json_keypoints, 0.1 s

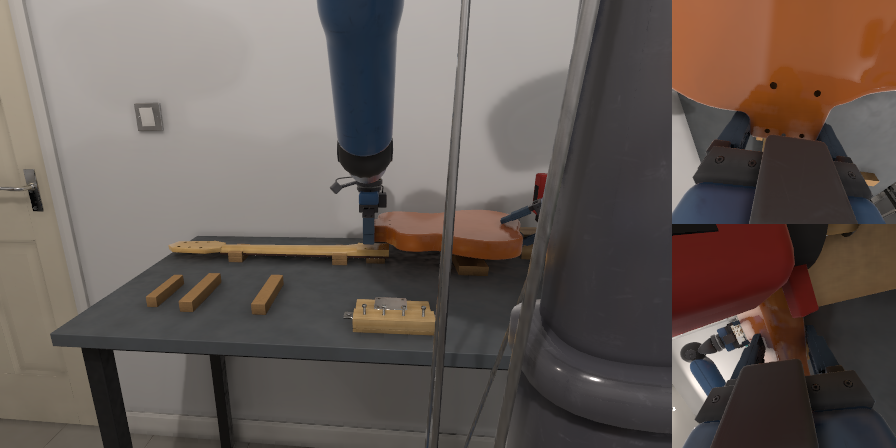R 618 -154 87, 30 81 -50, -17 -47 -87, 60. L 629 213 74, 0 0 -100, -100 1 0, 77. Base. Camera -387 196 391, 96 10 -27, 10 -100 -2
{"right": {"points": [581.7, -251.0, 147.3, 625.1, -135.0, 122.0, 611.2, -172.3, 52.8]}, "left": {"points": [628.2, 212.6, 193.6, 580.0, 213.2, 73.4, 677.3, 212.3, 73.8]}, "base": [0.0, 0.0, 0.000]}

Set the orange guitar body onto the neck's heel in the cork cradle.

{"right": {"points": [578.6, -247.3, 142.5, 621.8, -131.8, 116.0, 608.8, -168.2, 49.0]}, "left": {"points": [624.7, 216.2, 189.2, 582.4, 215.3, 68.7, 669.6, 214.8, 69.7]}, "base": [0.0, -0.1, 0.000]}
